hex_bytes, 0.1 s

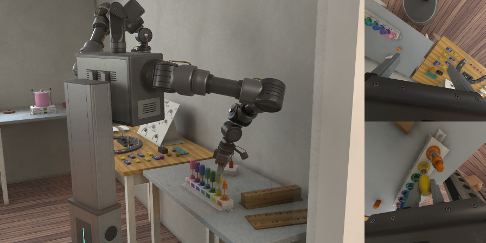R 143 614 1695, -25 97 8, -32 0 -95, 24. L -185 233 2049, 0 100 0, -73 0 68, 110. Base. Camera 734, 0 21 98, 100 2 0

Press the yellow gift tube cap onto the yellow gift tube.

800800800800800800FFF800800800800800800000800800800
